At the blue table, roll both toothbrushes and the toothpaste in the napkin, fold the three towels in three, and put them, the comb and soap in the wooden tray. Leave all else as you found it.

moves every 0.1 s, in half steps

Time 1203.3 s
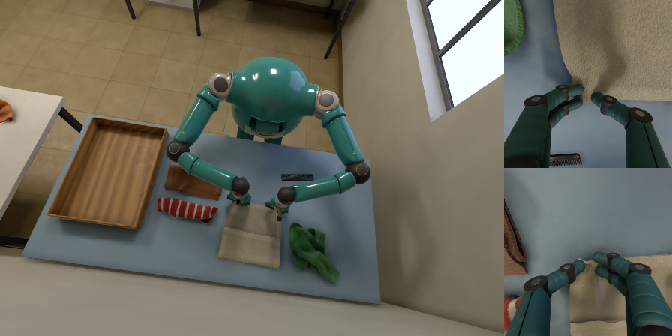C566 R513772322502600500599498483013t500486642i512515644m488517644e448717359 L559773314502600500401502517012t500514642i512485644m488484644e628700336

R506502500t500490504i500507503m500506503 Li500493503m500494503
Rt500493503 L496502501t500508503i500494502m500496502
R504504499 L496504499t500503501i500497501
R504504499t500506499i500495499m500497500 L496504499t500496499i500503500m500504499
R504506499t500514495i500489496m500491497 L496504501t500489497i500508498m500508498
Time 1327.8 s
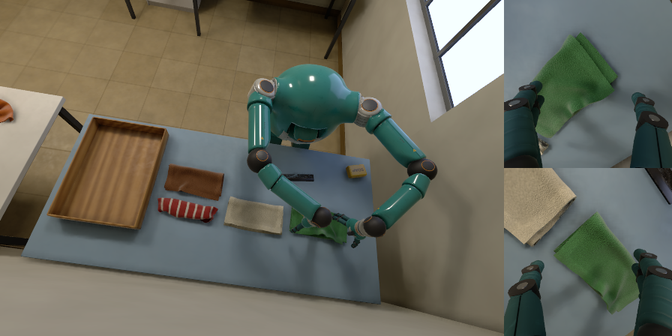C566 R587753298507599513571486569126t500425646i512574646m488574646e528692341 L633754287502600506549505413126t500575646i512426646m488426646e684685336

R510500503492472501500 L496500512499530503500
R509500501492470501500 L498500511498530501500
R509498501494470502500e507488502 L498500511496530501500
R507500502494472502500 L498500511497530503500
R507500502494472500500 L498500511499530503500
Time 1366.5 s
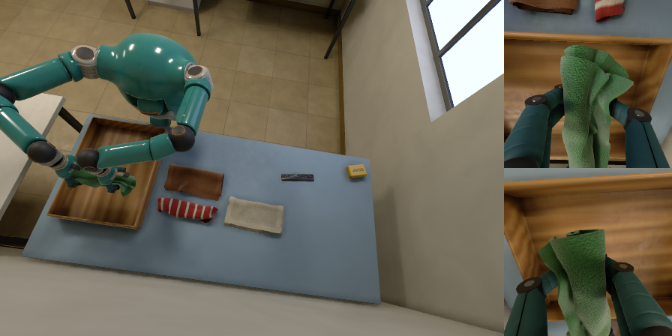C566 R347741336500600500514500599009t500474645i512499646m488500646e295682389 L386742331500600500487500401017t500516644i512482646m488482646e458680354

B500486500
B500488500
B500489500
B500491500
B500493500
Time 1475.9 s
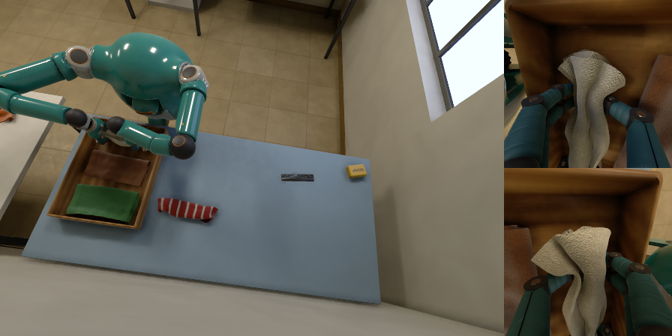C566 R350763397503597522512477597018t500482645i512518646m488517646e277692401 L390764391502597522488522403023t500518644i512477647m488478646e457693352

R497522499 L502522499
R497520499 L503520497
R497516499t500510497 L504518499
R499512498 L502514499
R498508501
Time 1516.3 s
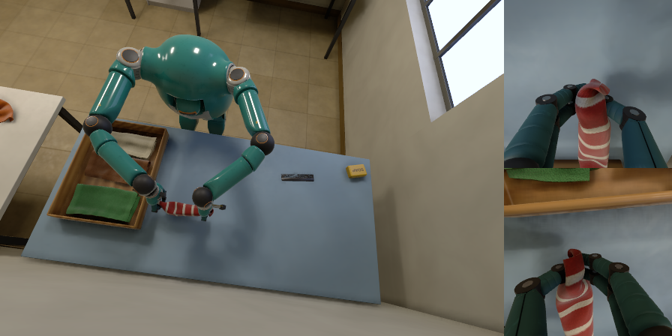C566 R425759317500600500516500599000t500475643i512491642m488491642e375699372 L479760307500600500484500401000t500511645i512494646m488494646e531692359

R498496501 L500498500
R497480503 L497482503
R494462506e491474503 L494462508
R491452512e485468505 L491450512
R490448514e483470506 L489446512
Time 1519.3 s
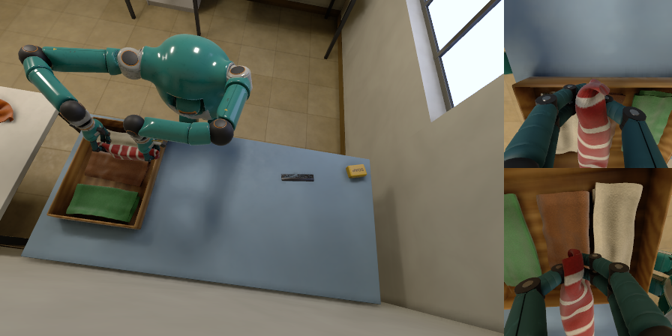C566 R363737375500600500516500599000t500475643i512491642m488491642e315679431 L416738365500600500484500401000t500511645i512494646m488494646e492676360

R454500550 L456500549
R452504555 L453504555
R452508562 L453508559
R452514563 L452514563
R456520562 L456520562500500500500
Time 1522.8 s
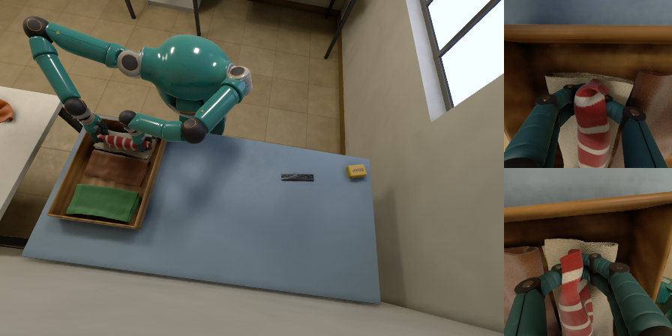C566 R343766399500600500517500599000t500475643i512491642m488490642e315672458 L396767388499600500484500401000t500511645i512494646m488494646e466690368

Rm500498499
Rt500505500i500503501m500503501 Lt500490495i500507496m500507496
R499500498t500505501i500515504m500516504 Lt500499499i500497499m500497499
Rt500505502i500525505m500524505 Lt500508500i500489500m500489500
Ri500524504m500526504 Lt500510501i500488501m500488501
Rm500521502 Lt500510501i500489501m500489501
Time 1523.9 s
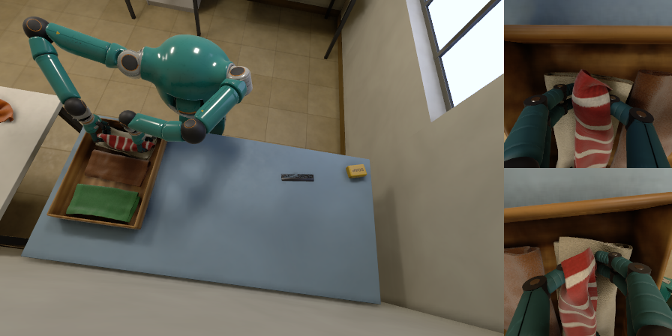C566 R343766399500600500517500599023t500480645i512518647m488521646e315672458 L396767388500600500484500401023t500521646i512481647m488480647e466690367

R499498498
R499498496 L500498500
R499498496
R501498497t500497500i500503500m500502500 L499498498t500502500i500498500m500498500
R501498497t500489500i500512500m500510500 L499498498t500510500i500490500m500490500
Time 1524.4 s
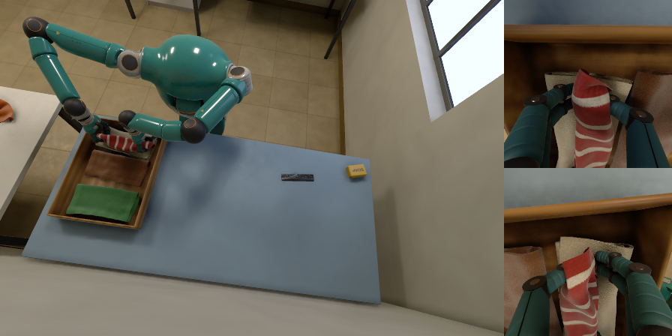C566 R342765398500600500517500599023t500480645i512519647m488520646e315672458 L396767388500600500484500401023t500521646i512480647m488480647e466690368

R499498496t500481500i500519500m500519500 Lt500519500i500481500m500481500
R499498496t500483500i500517500 L500498500
hold
R501500496
R501498496
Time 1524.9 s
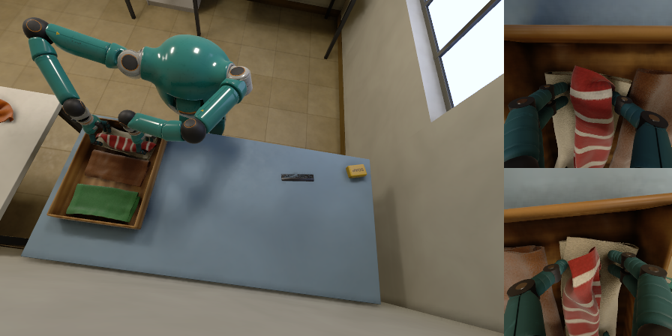C566 R342765397500600500517500599060t500460645i512537647m488538646e315673457 L396766388500600500484500401060t500539646i512462647m488462647e466689368

R499498496 L502498499
R499498496
R500500494 L500498500
R500500494
R499498496
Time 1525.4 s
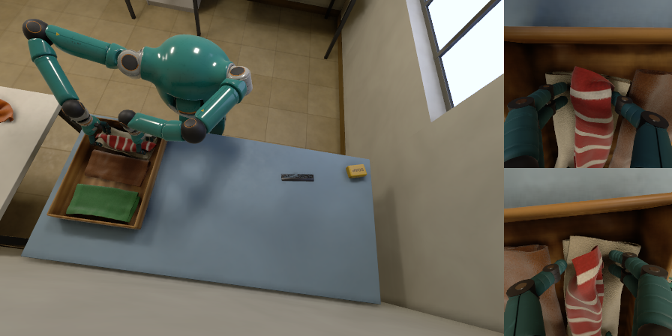C566 R342764396500600500517500599062t500460645i512538647m488538646e314673456 L396766388500600500484500401061t500540646i512462647m488462647e466689367

R499498496
hold
R499500498 L499500498
hold
hold
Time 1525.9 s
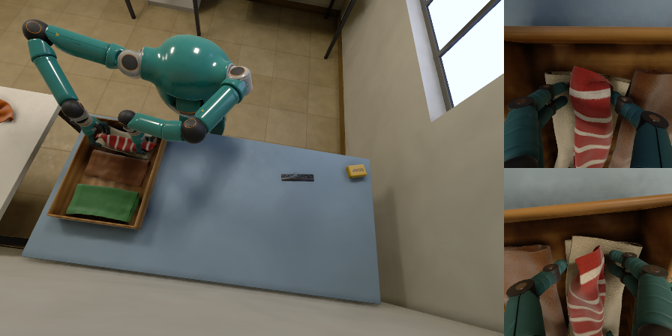C566 R342764395500600500517500599062t500460645i512538647m488538646e314673456 L396766387500600500484500401061t500540646i512462647m488462647e466689367

R499498498t500498500i500503500m500503500 L499498498t500502500i500498500m500498500
R499496498t500496500i500505500m500505500 L501498496t500509500i500491500m500491500
R499494498m500504500 L501496491t500508500
R499492496 L501496491
R499492496 L500496494
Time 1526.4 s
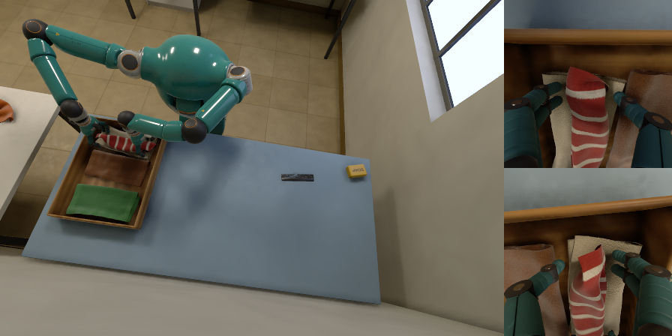C566 R342763394500600500517500599069t500456645i512543647m488542646e314673456 L396765386500600500484500401077t500547646i512454647m488453647e467689367

R499492498t500497500i500502500m500503500 L500494494t500504500i500496500m500496500
R499490498 L501492496t500506500i500495500m500495500
R499488498t500498500m500502500 L504488499t500505500
R497484499 L504484499
R497482499 L502480499
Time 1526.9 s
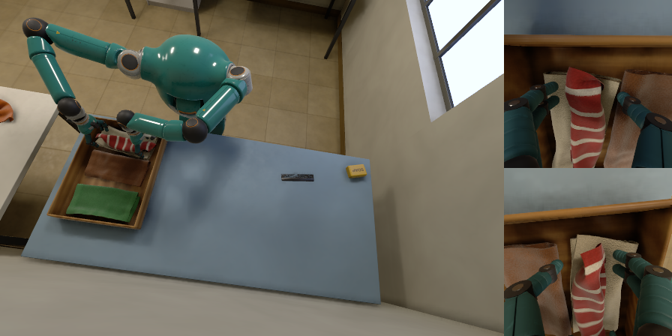C566 R341759394500600500517500599074t500454645i512544647m488545646e315672457 L397762385499600500484500401087t500553646i512449647m488449647e468687367

R497480499 L502478499
R497478499 L504474499
R497470499 L506468500
R497462499 L506460500
R496456499 L506452500
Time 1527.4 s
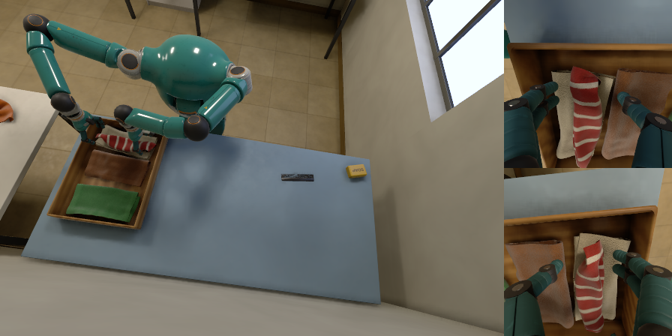C566 R341751394500600500517500599074t500454645i512544647m488545646e316671460 L398753385499600500484500401087t500553646i512449647m488449647e469682366

R496454499 L506448500
R496456499 L506454500499500498500
R497464499 L504464501
R498482501 L502480499
R498494501
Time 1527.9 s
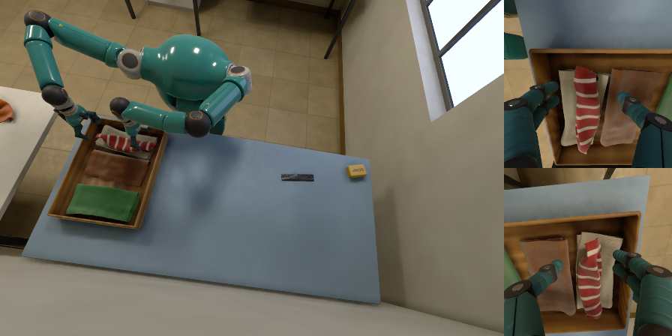C566 R340742394500600500517500599074t500454645i512544647m488545646e317669463 L399743385500600500484500401087t500553646i512449647m488449647e471676367

L500498500
hold
L500500500
hold
hold
L500502500
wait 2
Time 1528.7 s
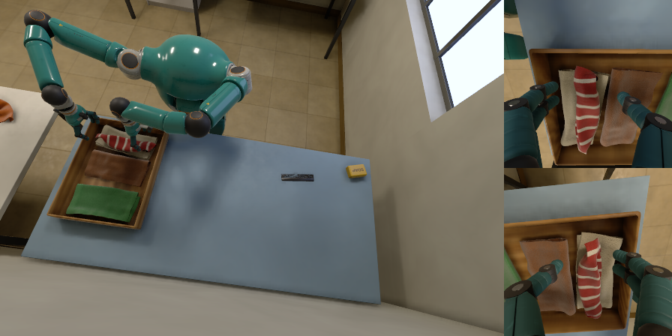C566 R340742394500600500517500599074t500454645i512544647m488545646e317669463 L399743385500600500484500401087t500553646i512449647m488449647e471677367

hold
Rt500498500i500502500m500502500
Rt500491502i500509501m500509502
Rt500482503i500518502m500519502
Rt500479501i500521501m500521501
Rt500482499i500521499m500520499
Rt500488498i500513498m500512498
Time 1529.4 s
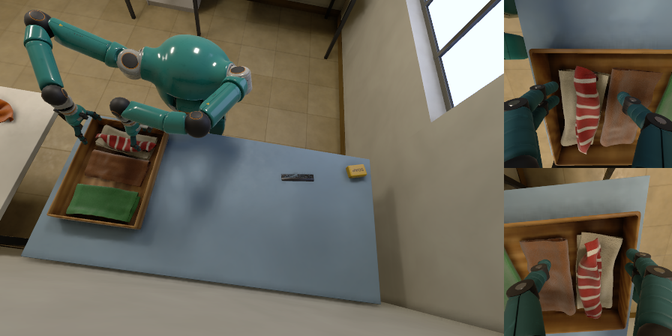C566 R340742394500600500517500599119t500432647i512567648m488568648e317669463 L399743385500600500484500401087t500553646i512449647m488449647e471677367

Rt500492498
Rt500497499m500502499
hold
B500501500
B500503500
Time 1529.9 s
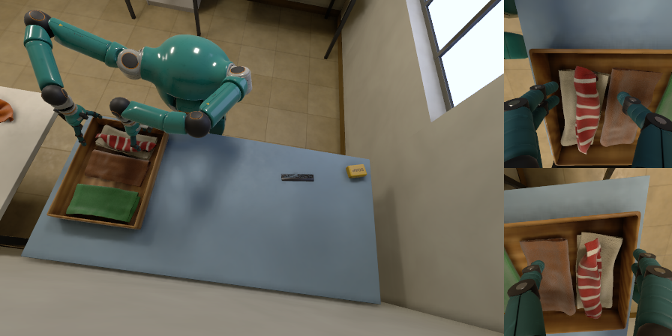C566 R340742394500600500517500599126t500425646i512574647m488574647e317669463 L399743385500600500484500401087t500553646i512449647m488449647e471677367

B500506500
R502500499 B500510500
B500513500
B500516500
B500520500
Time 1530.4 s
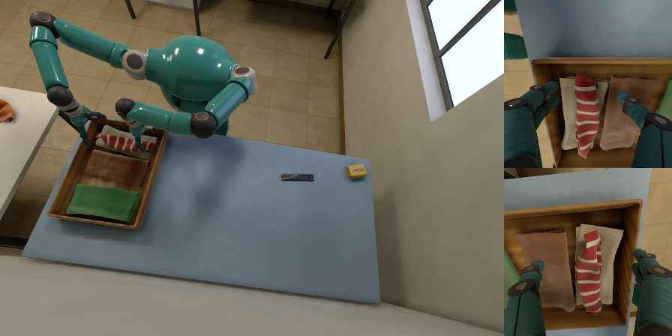C566 R346742393500600500517500599126t500425646i512574647m488574647e322669462 L405743384500600500484500401087t500553646i512449647m488449647e477677366

B500523500
L502500499 B500525500
B499527500
B499529500
B500531500
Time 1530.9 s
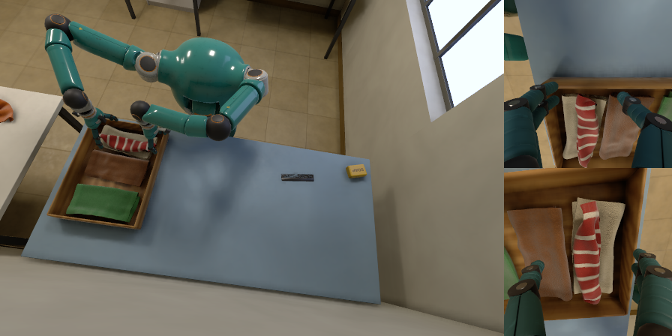C566 R358742391500600500517500599126t500425646i512574647m488574647e337669460 L417743382500600500484500401087t500553646i512449647m488449647e491677365

B500533500
B500535500
B500536500
B500537501
B500538501
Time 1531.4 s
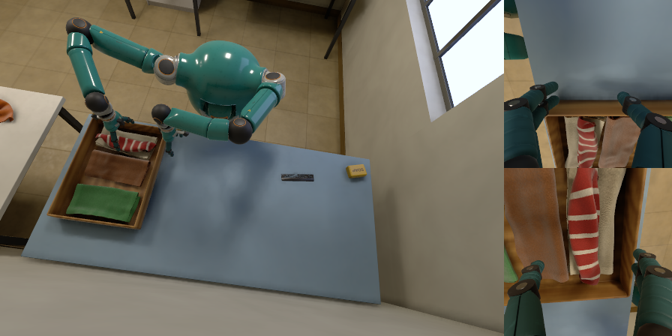C566 R379742389500600500517500599126t500425646i512574647m488574647e356669458 L439743380500600500484500401087t500553646i512449647m488449647e511677362

B499538500
B499538500
B500538500
B500538500
B500537500
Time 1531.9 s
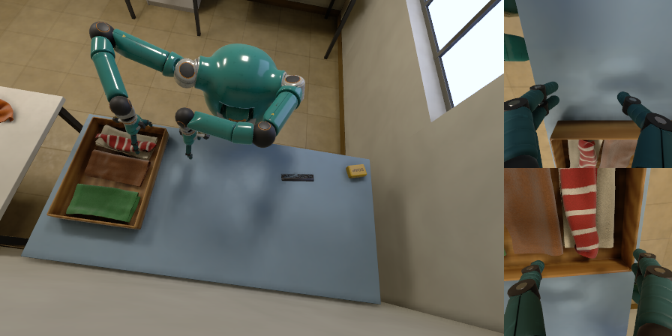C566 R401742386500600500517500599126t500425646i512574647m488574647e377669455 L460743377500600500484500401087t500553646i512449647m488449647e532677360

B500536500
B500535500
B500533500
B499531500
B499529500
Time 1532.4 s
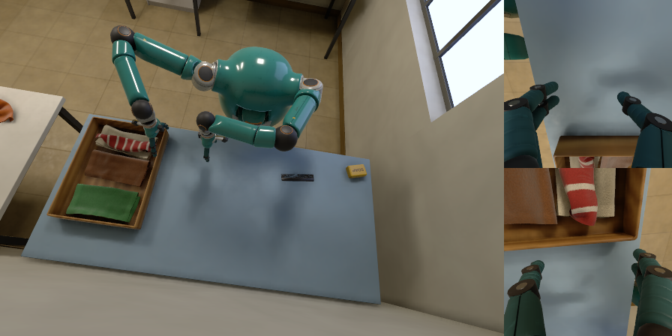C566 R420742384500600500517500599126t500425646i512574647m488574647e396669453 L479743375500600500484500401087t500553646i512449647m488449647e551677358

B500527500
B500524500
B500521500
B500519500
B500516500
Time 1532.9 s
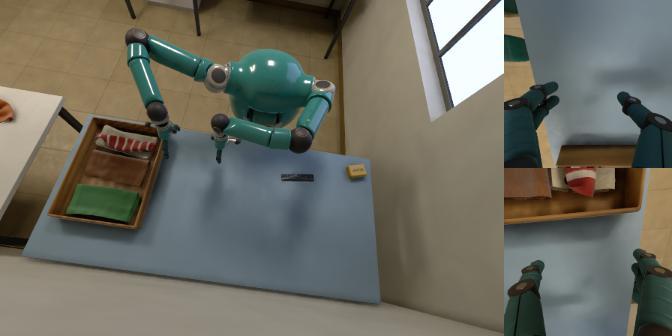C566 R432742382500600500517500599126t500425646i512574647m488574647e409669452 L492743374500600500484500401087t500553646i512449647m488449647e564677356

B500513500
B500509500
B500506500
hold
hold
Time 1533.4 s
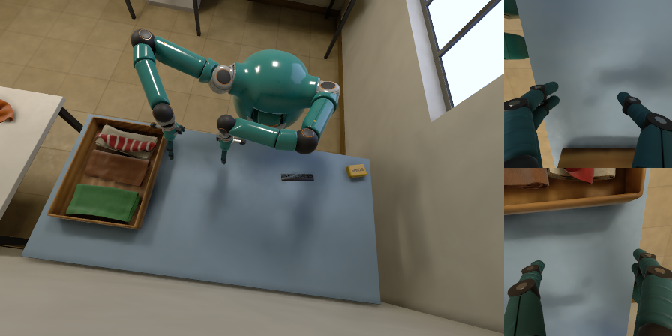C566 R437742382500600500517500599126t500425646i512574647m488574647e413669451 L496743373500600500484500401087t500553646i512449647m488449647e568677356

hold
R525502491500498500500t500507500i500494500m500493500 L526500491500498500500t500501500i500498500m500498500
R550502480t500512500i500488500m500488500 L556500478500496500500
R565500473500496500500t500511500m500488500 L572502470500494500500
R568502472t500509499i500490499m500489499 L576502469500494500500
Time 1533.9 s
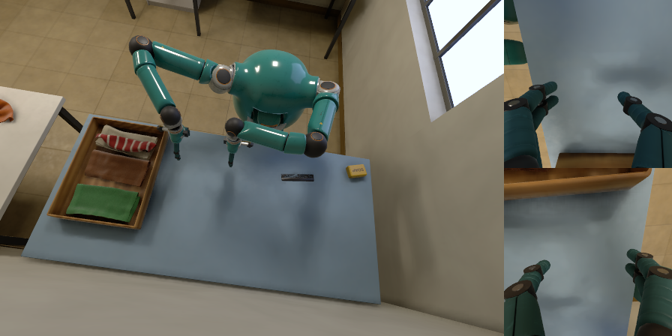C566 R446742378500600500515500599111t500436646i512563647m488563647e411672444 L506743369500600500486500401089t500554646i512447647m488447647e578676351

R572502468500498500500t500507500i500490500m500489500 L580500468502494499500
R577502466500496500500t500506500i500489500m500489500 L587500463502496499500
R581502465500496500500t500506500i500489500m500488500 L592502461500496500500
R585502466500496500500t500506500i500489499m500488497 L594502460499494498500
R589504464t500507500i500489494m500488492e523532392 L597500462501494497500
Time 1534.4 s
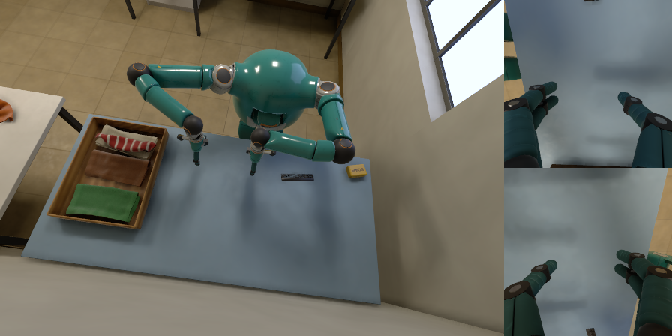C566 R468743370500600500512500599084t500445646i512548647m488546646e412682418 L531744360500600500492500400089t500554646i512447647m488447647e604676347

R589504464500498500500t500508500i500488489m500487486 L597500464502496499500
R592504466500496500500t500509498i500488485m500490487 L601502462500496500500
R592504467500496500500t500509494i500496493m500497493 L602502464500494500500
R592502472t500509491i500497494m500499497 L599500469500494500500e600498531
R591504474500496500500t500510488 L600502471499494498500e598496538
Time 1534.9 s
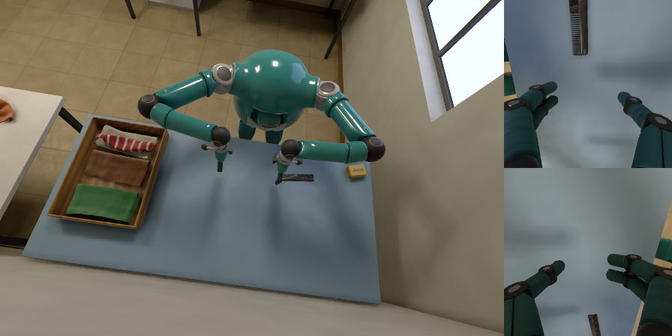C566 R494744361500600500510500600057t500459641i512533633m488532632e425690389 L559744350499600500497500400089t500554646i512447647m488447647e634676352

R588504480t500504494m500499499e570510422 L597502474499494498500e589500543
R587504482t500503495e570504433 L595502479500496500500e585500549
R588504486497496499500t500502496e574504440 L595502486500496500500
R592508489t500503497i500499500e577510443 L596504489502494499500
R594508490500498500500t500502501i500497499m500497499e583508447 L597504493
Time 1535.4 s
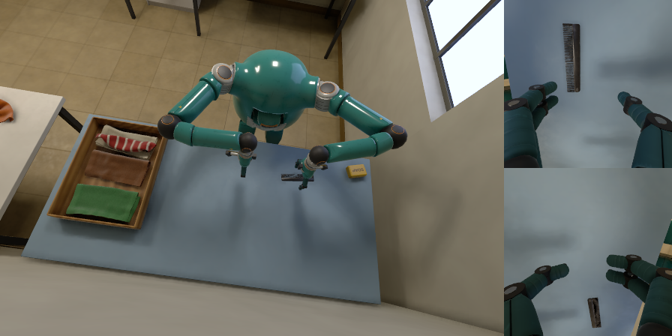C566 R519745356500600500506500600048t500466631i512532631m488532631e446692371 L586745346499600500502500400089t500554646i512447647m488447647e657676367

R597510491500496500500t500499501i500499500m500500499e587508452 L602504496499496498500
R602508494t500501499i500501500e592506459 L604504499499494498500
R601512496499498498500m500501500e594506467 L603506502500494500500
R600512494499498498500t500501498i500501500 L603506504
R598514495499496498500 L602506506500496500500
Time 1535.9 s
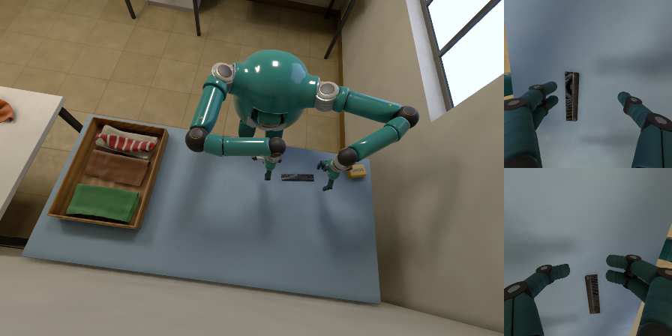C566 R547748355500600500504500600047t500468630i512531630m488531630e473694360 L615746346500600500505500400089t500554646i512447647m488447647e675676390

R594514496 L600506507500494500500
R589514498500498500500 L596508508
R582516499500496500500 L591510512499496498500
R574516499 L583508513499494498500
R563516499497498499500 L577508515500494500500
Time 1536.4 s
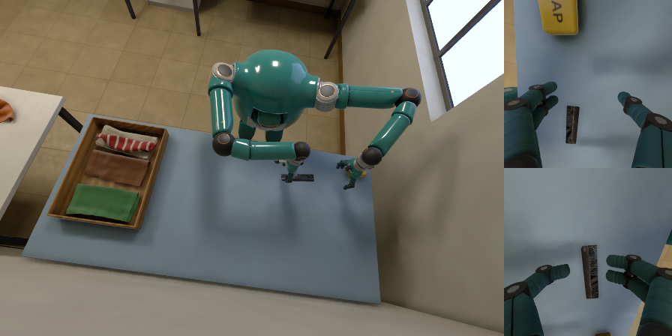C566 R571752355499600501501499600047t500468630i512531630m488531630e497696359 L642748350500600500510500401089t500554646i512447647m488447647e681674411

R555518500497496499500 L569510516500496500500
R547520500 L564512520500496500500e505498549
R540522499e539506508 L560516526500496500500e504502547
R536526500e537508508 L557520531
R532530501e531512508 L554522534499496498500
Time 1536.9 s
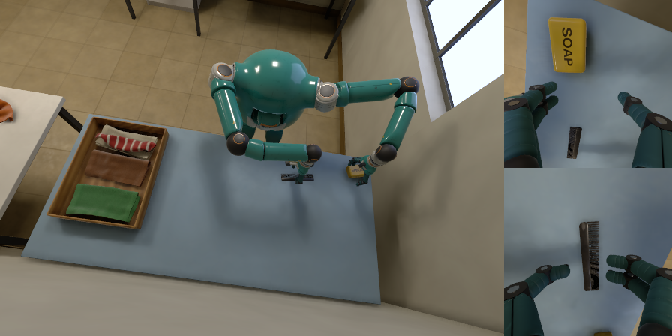C566 R584758355499600500499500600047t500467630i512531630m488531630e510699362 L659752357500600500513500401089t500554646i512447647m488447647e682673425

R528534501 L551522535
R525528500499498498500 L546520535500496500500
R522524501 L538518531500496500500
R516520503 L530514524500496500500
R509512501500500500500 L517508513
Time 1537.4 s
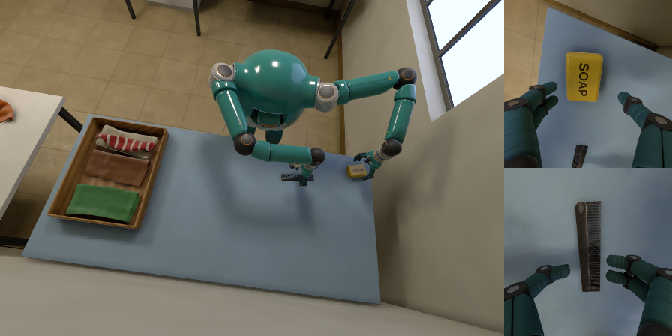C566 R590766355500600500498500600047t500467630i512531630m488531630e516703364 L671757366500600500517500401089t500554646i512447647m488447647e681672435

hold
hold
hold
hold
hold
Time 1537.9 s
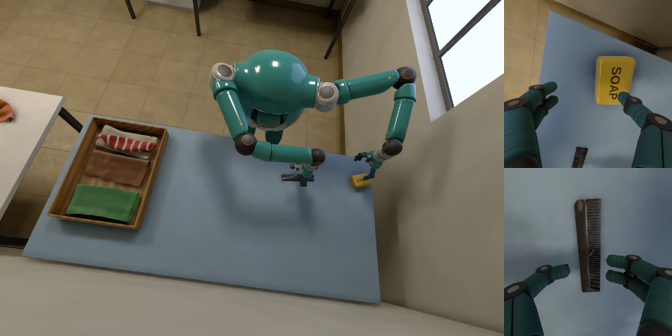C566 R590766355500600500498500600047t500467630i512531630m488531630e517703364 L672758367500600500517500402089t500554646i512447647m488447647e681672435

hold
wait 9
R500504500 L504504486500498500500
R500508500 L508508469500494500500
R500510500 L511510460500492500500
R498510501 L513510457500492500500
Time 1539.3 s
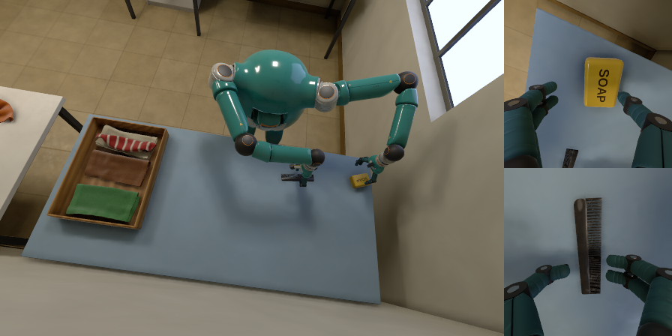C566 R590768355500600500498500600047t500467630i512531630m488531630e517704364 L674759360500600500522500402089t500554646i512447647m488447647e682672430

R498512501 L511510464500492500500
R498512501 L508512474500492500500
R500512500 L504520486
R500512500 L502526493
R500514500 L501532497
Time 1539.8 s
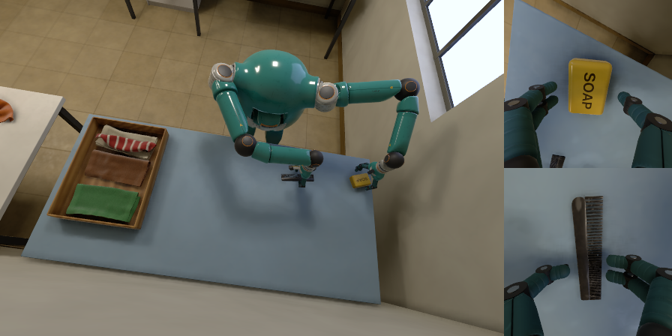C566 R590771355500600500498500600047t500467630i512531630m488531630e516706364 L675765355500600500526501403089t500554646i512447647m488447647e682673422

R498514501 L499536498
R498512501 L499532498
R500508500 L500526500
L502514499
R500502500
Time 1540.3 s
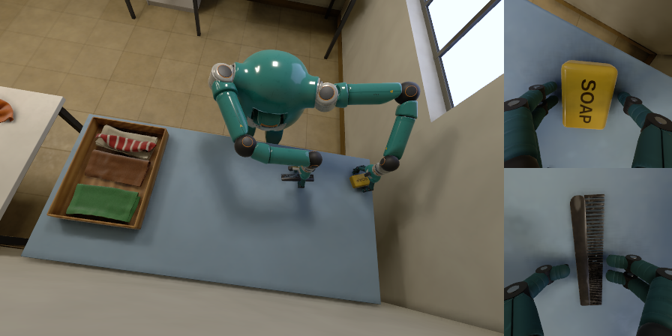C566 R590774355500600500498500600047t500467630i512531630m488531630e516707364 L675771355500600500526500403089t500554646i512447647m488447647e682674418

hold
R500500500
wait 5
R503504501 Lt500494500i500504500m500504500
R501510502
R501510502 Li500504500
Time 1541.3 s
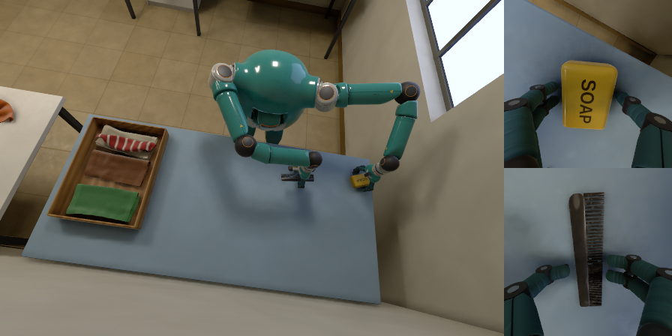C566 R590775356500600500498500600047t500467630i512531630m488531630e517708365 L675771355500600500526500403083t500550646i512449647m488449647e682674418

R500506500 Li500504500m500504500
R500504500 Li500504500m500504500
R500504500 Lt500499500i500504500m500504500
Lt500498500i500505500m500504500
Lt500497500i500505500m500504500
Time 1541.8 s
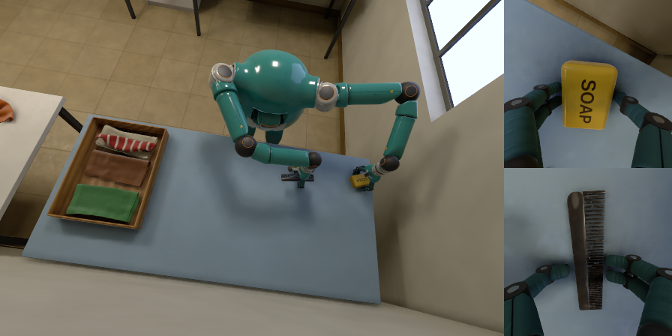C566 R590776356500600500498500600047t500467630i512531630m488531630e517709365 L675771355500600500526500403075t500547646i512455647m488454647e682674418

Lt500497500i500505500m500504500
Lt500497500i500505500m500504500
Lt500497500i500505500m500505500
Lt500496500i500505500m500505500
Lt500495500i500505500m500505500
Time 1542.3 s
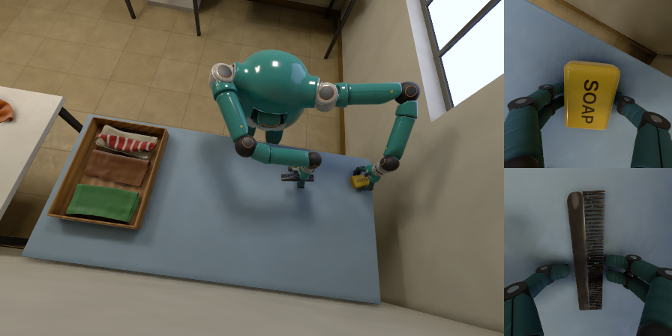C566 R590776356500600500498500600047t500467630i512531630m488531630e517709365 L675771355500600500526500403063t500542646i512462647m488461647e682674418

Lt500495500i500505500m500505500
R500502500 Lt500498500i500502500m500502500
Lt500489498i500509498m500509498
R500504500 Lt500479496i500516497m500516497
Lt500474494i500519496m500519496
hold
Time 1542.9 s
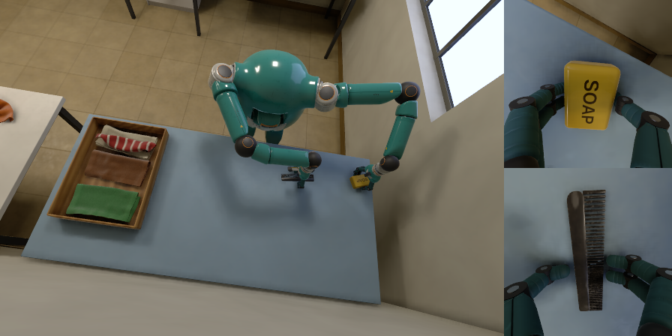C566 R590776356500600500498500600047t500468629i512531630m488531630e517709365 L675772355500600500526500403059t500540645i512464647m488463647e682674418

Lt500474494i500521496m500520496
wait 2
R500502500
R500504500t500504500i500495500m500495500
hold
Rt500506500
Rt500505500i500495500m500496500
Rm500496500
